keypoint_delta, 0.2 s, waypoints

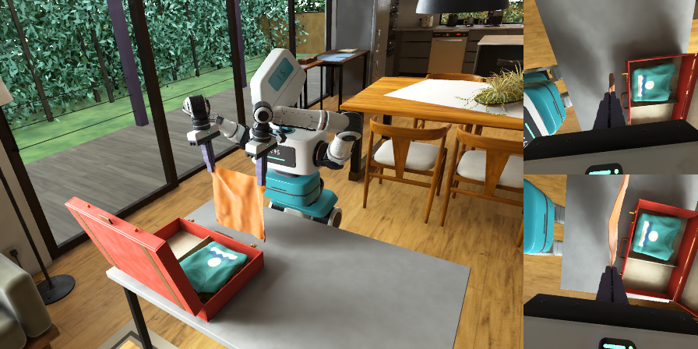R -238 586 1252, 9 99 -6, -56 0 -83, 2. L -43 587 1120, -9 99 5, -56 -1 -83, 2. Base. Camera 1672, -3 45 89, 100 7 0

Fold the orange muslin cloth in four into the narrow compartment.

R493510492503500505498500497 L496510492498500496503500504 B500500500
